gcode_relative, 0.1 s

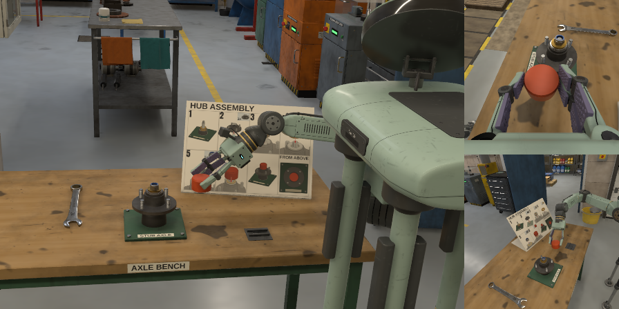R 586 365 154, -12 78 -62, 99 15 0, 56. Base. Camera -1010 632 864, 91 -20 -37, -19 -98 5

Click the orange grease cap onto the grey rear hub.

G91 G1 X4.6 Y21.3 Z13.9 A0.0 B0.0 C0.0 S44.8
